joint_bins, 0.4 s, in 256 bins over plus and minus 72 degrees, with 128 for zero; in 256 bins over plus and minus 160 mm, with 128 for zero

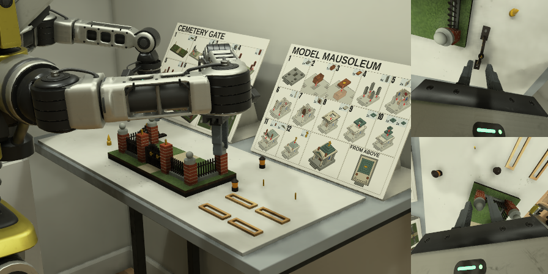R joints 93 41 -93 98 -88 88 -66, 460 -172 90, 0 0 -100, -84 -55 0, 35. L joints 97 36 -102 86 96 -83 -129, 503 176 77, 0 0 -100, -3 100 0, 30. Torso joints 400. Base. Camera -445 -1271 618, 58 74 -33, 78 -63 -3

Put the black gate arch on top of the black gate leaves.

128 128 128 128 128 128 128 81 122 127 127 127 123 134 128 69 128 128 128 128
